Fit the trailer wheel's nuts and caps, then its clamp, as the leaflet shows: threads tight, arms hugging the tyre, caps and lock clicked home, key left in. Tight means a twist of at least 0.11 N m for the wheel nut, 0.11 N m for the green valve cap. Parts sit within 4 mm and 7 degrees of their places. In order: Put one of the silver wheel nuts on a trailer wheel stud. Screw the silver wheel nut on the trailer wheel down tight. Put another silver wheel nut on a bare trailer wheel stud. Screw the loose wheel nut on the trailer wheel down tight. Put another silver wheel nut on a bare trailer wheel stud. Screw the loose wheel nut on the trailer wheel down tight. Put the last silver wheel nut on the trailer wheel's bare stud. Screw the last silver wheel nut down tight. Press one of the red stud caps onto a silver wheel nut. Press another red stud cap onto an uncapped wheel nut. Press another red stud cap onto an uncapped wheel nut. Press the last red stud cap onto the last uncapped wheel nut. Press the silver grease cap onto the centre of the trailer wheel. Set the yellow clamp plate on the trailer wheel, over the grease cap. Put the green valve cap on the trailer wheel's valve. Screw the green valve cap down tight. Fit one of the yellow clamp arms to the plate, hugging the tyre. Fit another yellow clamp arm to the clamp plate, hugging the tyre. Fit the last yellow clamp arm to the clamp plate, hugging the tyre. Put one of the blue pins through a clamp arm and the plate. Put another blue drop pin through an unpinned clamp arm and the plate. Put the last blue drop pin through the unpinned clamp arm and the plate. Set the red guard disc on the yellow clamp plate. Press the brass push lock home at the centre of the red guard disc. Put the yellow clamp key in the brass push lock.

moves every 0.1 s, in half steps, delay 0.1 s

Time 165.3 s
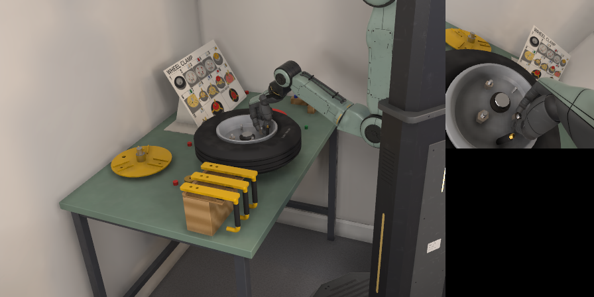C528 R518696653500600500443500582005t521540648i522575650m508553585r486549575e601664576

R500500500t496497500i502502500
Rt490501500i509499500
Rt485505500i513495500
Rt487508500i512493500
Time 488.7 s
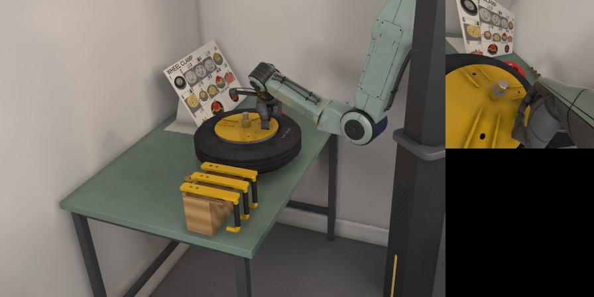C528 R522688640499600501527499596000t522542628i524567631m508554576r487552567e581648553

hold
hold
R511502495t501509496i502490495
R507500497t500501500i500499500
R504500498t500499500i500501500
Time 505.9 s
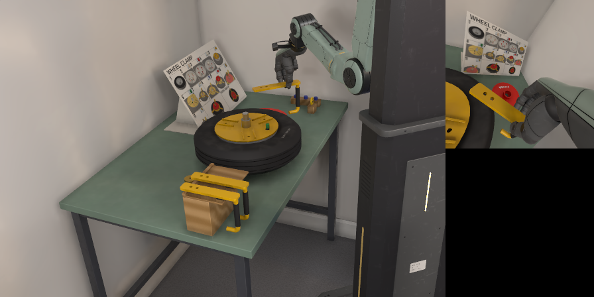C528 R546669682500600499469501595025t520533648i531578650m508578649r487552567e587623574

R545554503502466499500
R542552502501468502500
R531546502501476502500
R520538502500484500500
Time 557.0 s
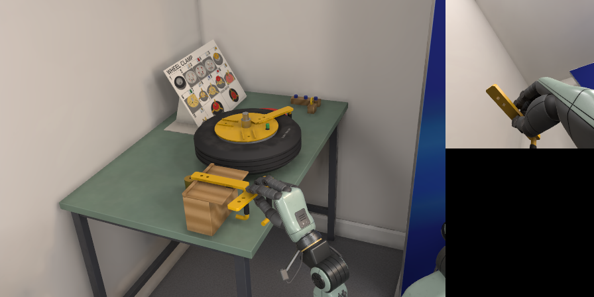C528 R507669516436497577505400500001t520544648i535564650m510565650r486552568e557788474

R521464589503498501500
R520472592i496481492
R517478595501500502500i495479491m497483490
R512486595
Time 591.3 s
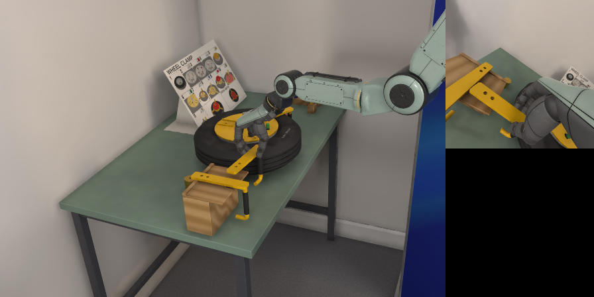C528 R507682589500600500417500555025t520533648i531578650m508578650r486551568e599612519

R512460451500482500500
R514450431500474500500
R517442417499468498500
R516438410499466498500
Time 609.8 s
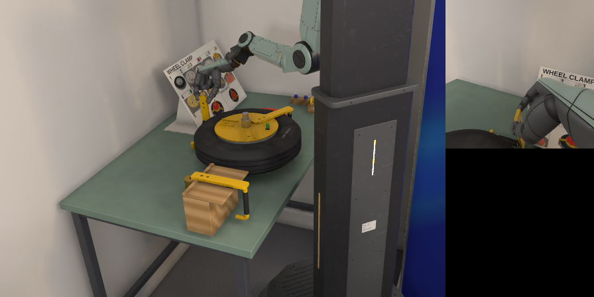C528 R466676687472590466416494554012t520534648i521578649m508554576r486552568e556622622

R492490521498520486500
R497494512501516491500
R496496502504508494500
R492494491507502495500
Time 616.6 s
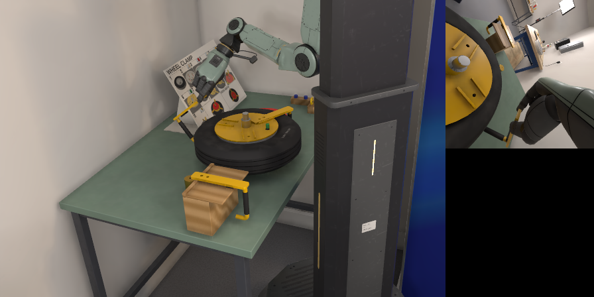C528 R469667666452585523456500410012t522534648i521579649m508554576r486552568e558622617

R548512475513500525500
R541512478510500519500
R534512483507500512500
R519514490
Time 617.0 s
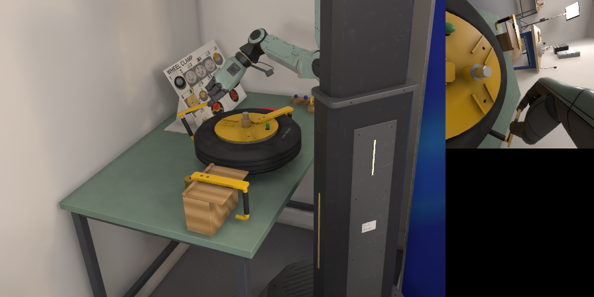C528 R478670661439573530456500410012t522534648i521579649m508554576r486552568e569623602

R508518494499500498500
R502518499497500493500
R501516502496500491500
R500512500495500489500
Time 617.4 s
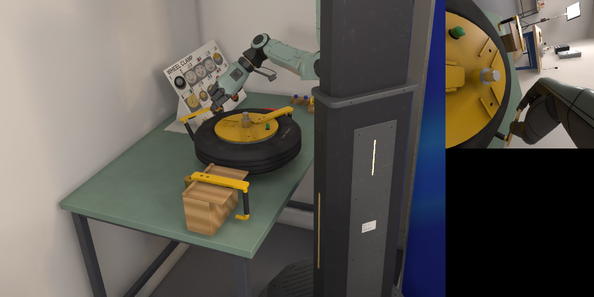C528 R479674661440575529456500410012t521534648i521579649m508554576r486552568e570623601

R502510499496500491500
R504508498498500494500
R504508498498500496500
R498508501
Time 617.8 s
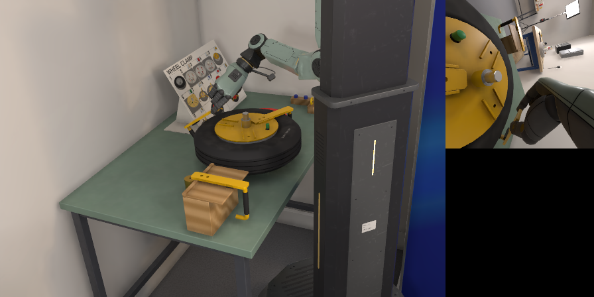C528 R480676660444578527456500410012t521535648i521579649m508554576r486552568e569623603

R496506502499500498500
hold
hold
R502502499
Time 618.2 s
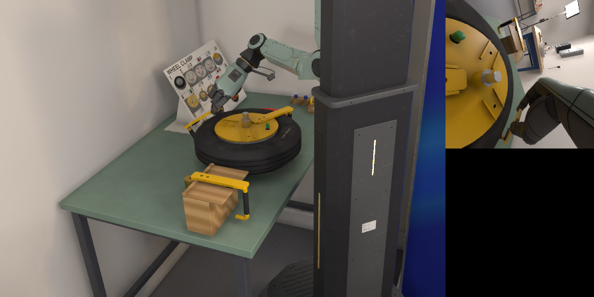C528 R479676660445579527456500410012t520535648i521579649m508554576r486552568e569623603

R507498495
R512500493
R518504490
R521508489499500498500
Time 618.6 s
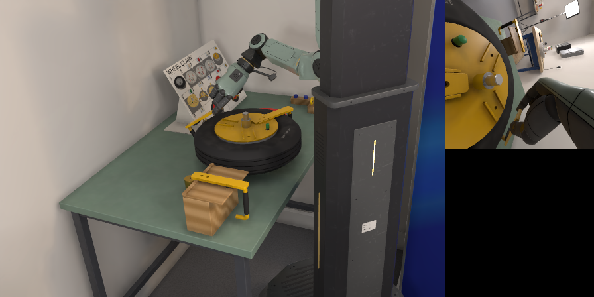C528 R482676659445579527456500410012t521535648i521579649m508554576r486552568e570623601

R523508488498500496500
R520512491498500494500
R518512492497500493500
R513512495496500491500
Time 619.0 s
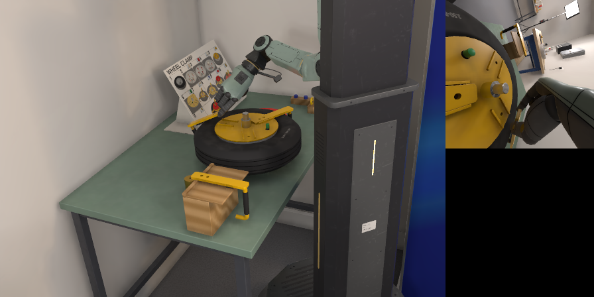C528 R486678657448581526456500410012t520535648i521579649m508554576r486552568e571623599

R507514495495500489500
R505510496496500491500
R506510498494500492500
R504508498494500492500
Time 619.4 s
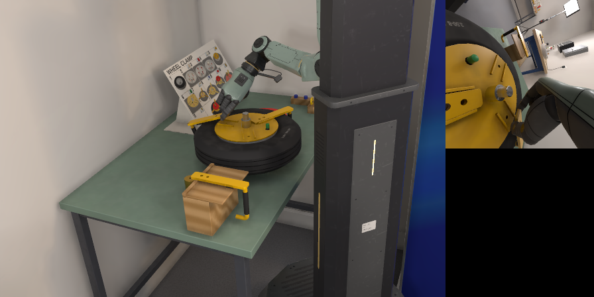C528 R487681656453585524456500410012t519535648i521579649m508554576r486552568e570623600

R503508497496500491500
R503504497498500494500
R502502499
R502500499
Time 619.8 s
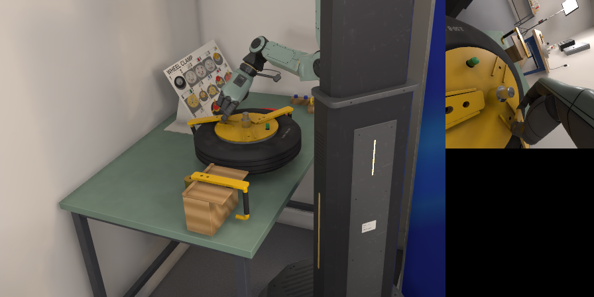C528 R488683656457587522456500410012t519535648i521579649m508554576r486552568e569623602

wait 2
Rt504528491i504472490
Rt501510498i501490498
R502498499t500499500i501500500
R500496500i501500500
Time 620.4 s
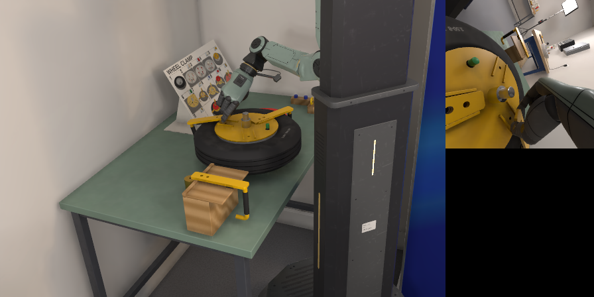C528 R488683656457587522456500410014t519534648i521580650m508554576r486552568e569623602

R500494500i500501500
R500490500t501500500
R500482500t500498500i499502500
R500474500499500498500t500491500i499507500m500499504r500499503
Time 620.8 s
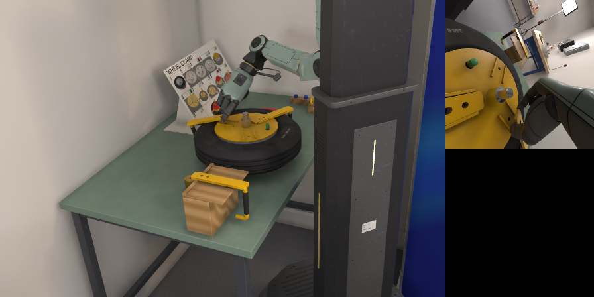C528 R488681656457588522456500410016t519532648i521582650m508554576r486552568e569623602

R494468502495500487500i499508500m500499508r500499506
R490466507489500479500t500495501i499504500m500498509r500499506
R492478506491500484500m500500507r500499506
Ri500499500m500500505r500499505
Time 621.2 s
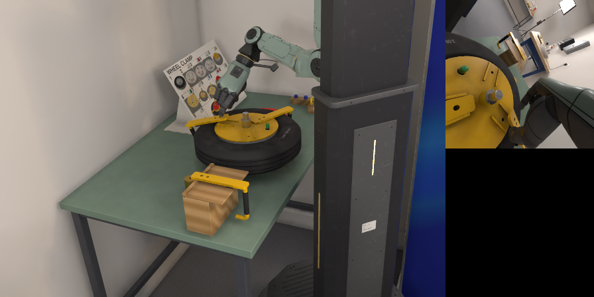C528 R487674657466592517456500410027t519524649i520589650m508552585r487550574e566623607

R500498500i500499500r500498505
hold
Rm500501501
Rt500496501i500505502m499501506
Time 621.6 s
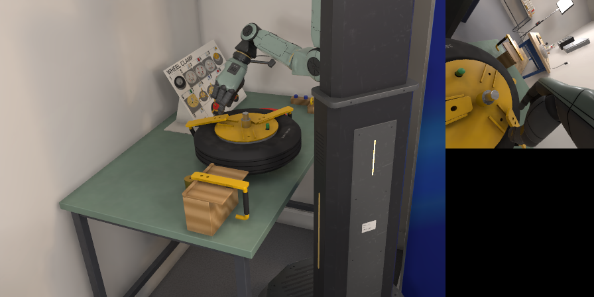C528 R487674656467593517456500410027t519524649i520588650m508552589r487548579e566623607

Rt500485502i502517503m498506527
Rt500473501i506527501m498533551
Rt501470498i509527498m501560550
Rt501479496i507518496m501558528
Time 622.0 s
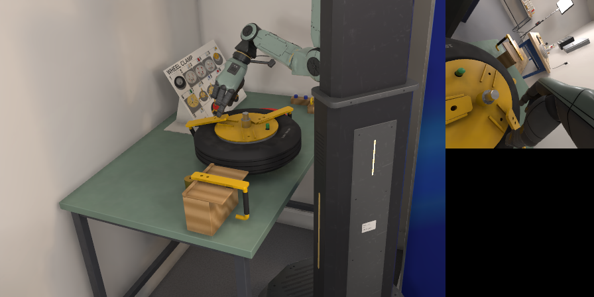C528 R487674657467593517456500410057t519508651i523607653m507560621r487548580e566623607

Ri505509497m501539507
Rm501518501
Rm501508500
hold
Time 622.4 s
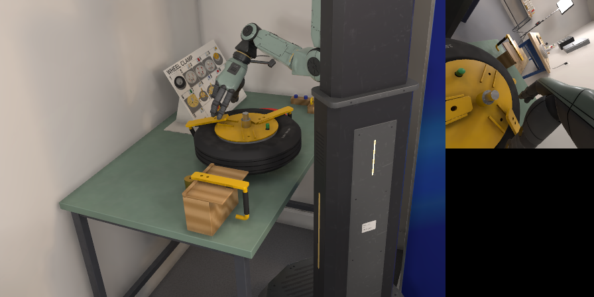C528 R487674657467593517456500410115t520487647i530621651m508623650r487548580e566623607

hold
R496500502499500498500t500505501i500502499
R493502503498500496500t500509501i500499499m500496500
R486502508497500493500t500511501i500496499m500493500
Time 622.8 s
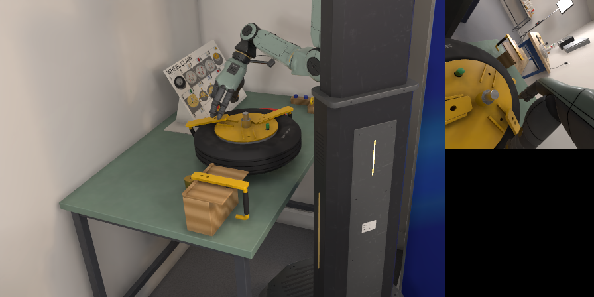C528 R487674657467593516456500410113t520490648i530619651m508625650r487548580e566623608

R481500510495500489500t500511500i501495498m500490500
R475500513494500485500t499511500i501495498m500490500
R471502514493500483500t499511500i500494499m500489500
R468504516492500482500t500510500i500492500m500489500
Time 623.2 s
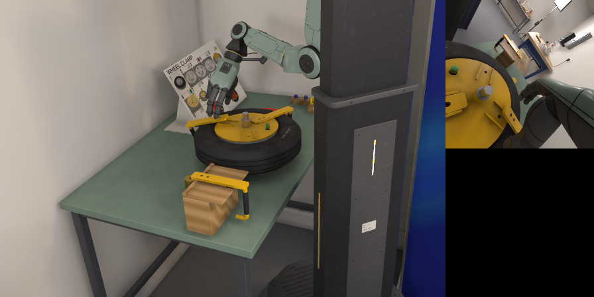C528 R483674659476596513456501410088t519505649i531611650m508613650r487548580e561623614

R464504518491500480500t500511500i500490500m500489500
R463506520491500478500t500511500i500490500m500490500
R461506521491500478500t500510500i500490500m500490500
R461508521491500478500t500507500i500490500m500490500
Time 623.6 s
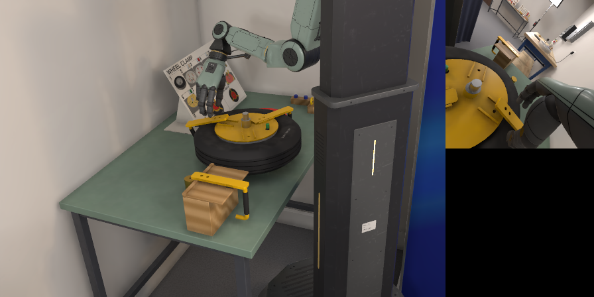C528 R474676663494600505456502410058t519520649i531597650m508597650r487548580e546619628

R460510519491502478500t500501500i500495500m500495500
R462512518491502478500t500501500i500495500m500495500
R464512518491500480500t500501500i500498500m500498500
R466512517492500482500t501513498i499493499m500493498r500501498
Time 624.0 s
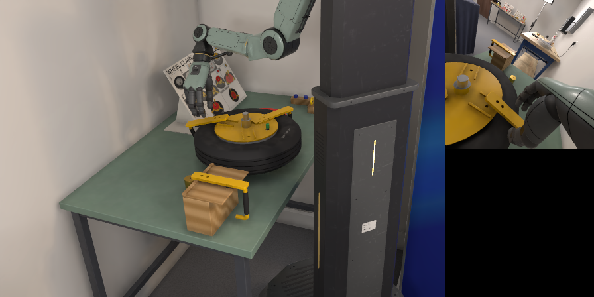C528 R468679666510600499456503410049t519522649i531591650m508590650r487548580e535614637

R470512517493500483500t500501500i500498500m500498500r500501500
R476510515495500487500t500506499i500496499m500496499r500500499
R481508510495500489500t500495501i501501501m500502501r500499501
R485504506497500493500
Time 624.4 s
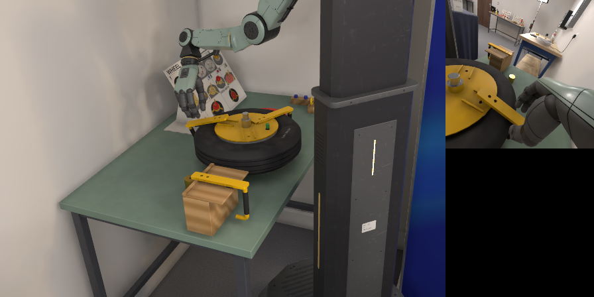C528 R462682670523597493457504410038t520528648i531586649m508586649r487548579e518601649

R491502504498500496500r500500501
R496502502t500498500
hold
hold
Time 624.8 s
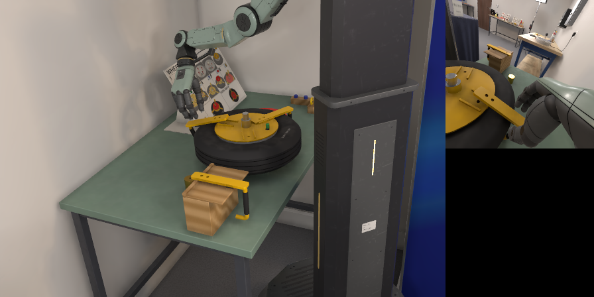C528 R460682670525596492457504410045t520524649i531588650m508588650r487548580e515598652

hold
hold
hold
R500502500
hold
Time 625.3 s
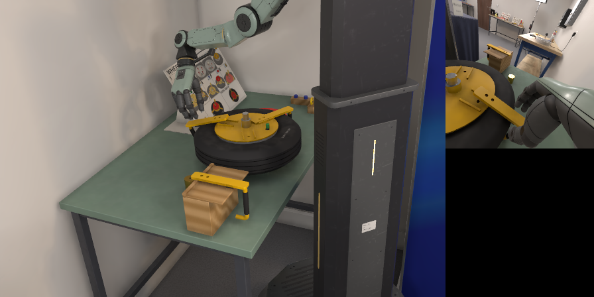C528 R460682670525596492457504410045t520524649i531588650m508588650r487548580e515598651

hold
hold
R498502494503500497500
R495506489506498493500
R496508484508496492500
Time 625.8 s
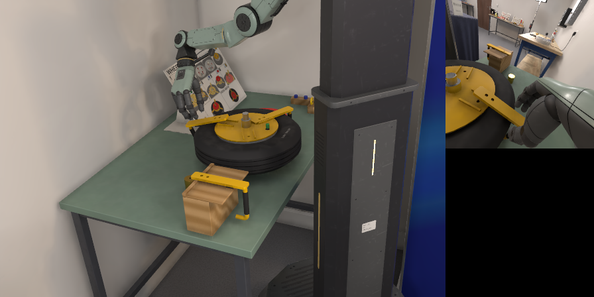C528 R460683670527596493457506410045t520524649i531588650m508588650r487548580e514598650

R494508485508496494500
R494508485508496492500
R496506486506496493500
R501512493505498496500
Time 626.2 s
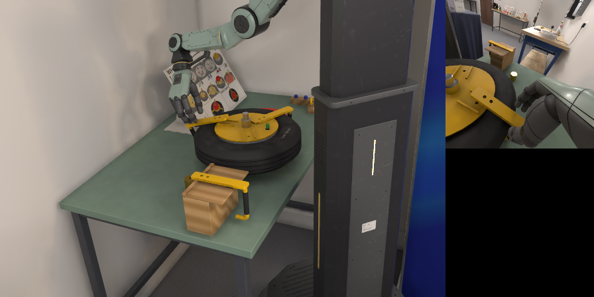C528 R459684667532595500461513409045t520524649i531588650m508588650r487548580e512598648

R506518498
R506520499
R506518499
R504512500
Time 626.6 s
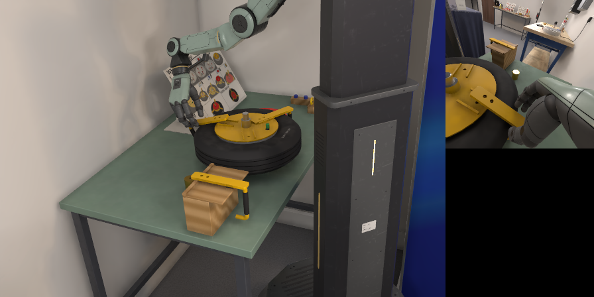C528 R460688666534594501461515409045t520524649i531588650m508588650r487548580e512597648

R504510500
R505510502i500501500
hold
hold
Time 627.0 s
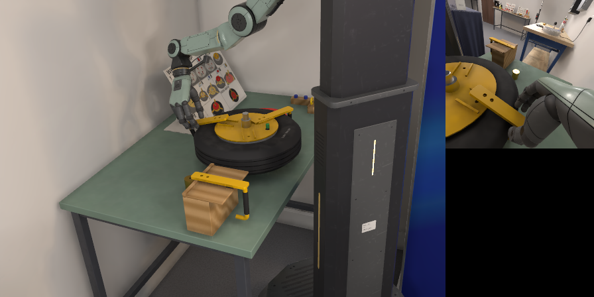C528 R460689666533594501461514409045t520524649i531588650m508588650r487548580e511596649

R506508499
Rt500501500i500499500m500499500
R501504502498500501500t500504500m500498500
R495502504494500502500t500509499i500496500m500496499r500500497
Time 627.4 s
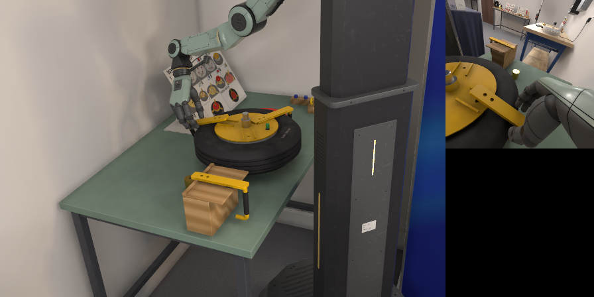C528 R460689666533594500461514409045t520524649i531588650m508588650r487548580e511596649

R490506507494500502500t501514497i499493499m500493498r500500496
R488506507496502502500t500497500i500499500m500501500r500500501
R493504505496502502500i500503500
R501504502499500503500t499491502e490482513
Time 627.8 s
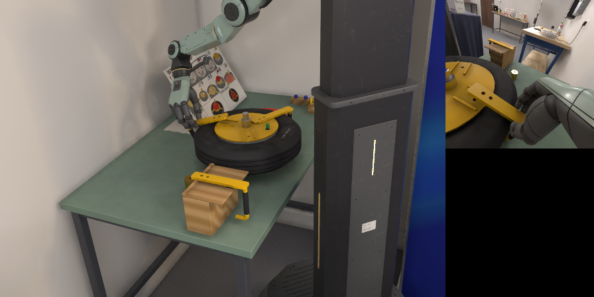C528 R458690667532595496459510409035t520531648i530584650m508585649r487548578e503585657

Rt500497501e507508497
R504502498
hold
hold
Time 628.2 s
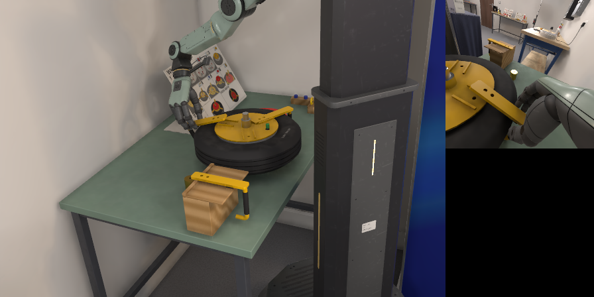C528 R459691667531595496459509409043t519525649i530587650m508587649r487548580e504586656

hold
hold
Rt500503499m500499500
Rt500506499i500496500m500496500
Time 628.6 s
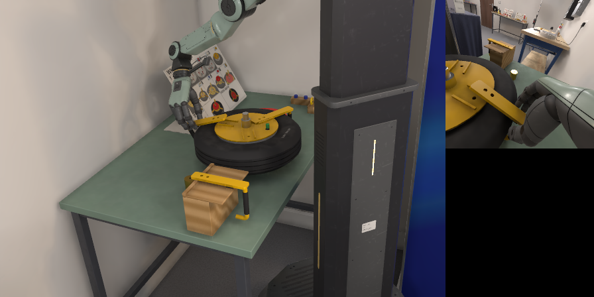C528 R459691667531595496459509409042t520525649i530587650m508587649r487548580e504586656

Rt500505500
Ri500496500m500496500
Rt500503500i500496500m500501500
Rt500504500i500501500
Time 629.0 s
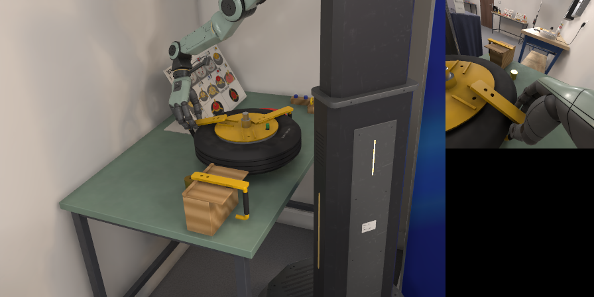C528 R459691667531595496459509409034t520531649i530584650m508583650r487548580e504586656

hold
Rt500503500
Rt500505499i500497500m500497500
Rt502519494i499489498m499490497r500500497
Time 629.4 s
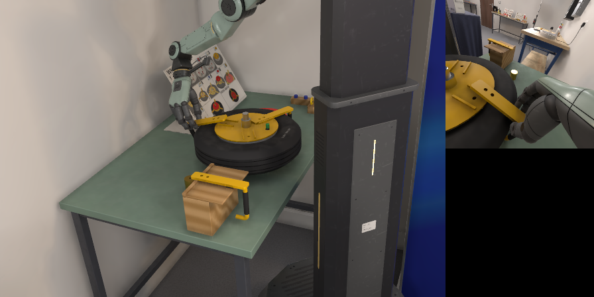C528 R459691667531595496459509409031t520534649i531584650m508585650r487548580e504586656

Rt504533487i498482495m499483494r500500496
Rt504537484i498480494m499483493
Ri498479494m499482493r500500497
Rr500500497
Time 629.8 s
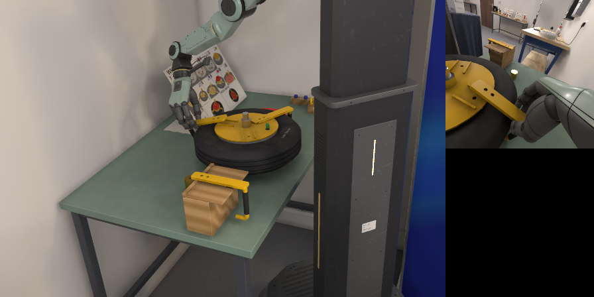C528 R459691667531595496459509409026t520537648i530582650m508582649r487548576e504586656

Rr500500497
Rr500501497
Rr500501497
hold
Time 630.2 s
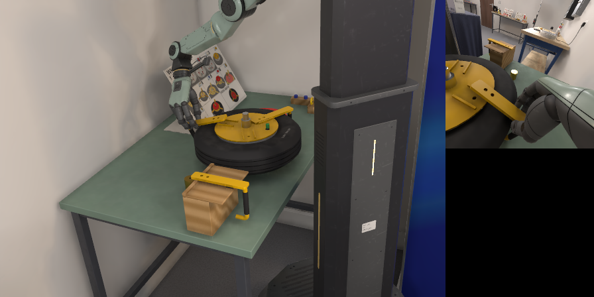C528 R459691667531595496459509409025t520537648i531582650m508582649r487549572e504586656

Rr500501497
hold
hold
Rr500502499
